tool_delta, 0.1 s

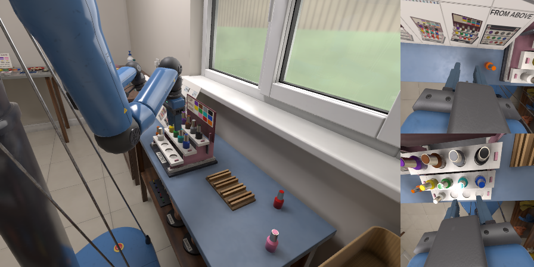R -90 350 743, 3 99 13, 56 9 -82, 42. L -244 402 1038, 32 94 13, 37 0 -93, 34. Base. Camera 535, 2 46 89, 100 -3 0

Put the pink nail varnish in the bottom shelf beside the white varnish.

R504556500500506501500 L500500500 B500500500
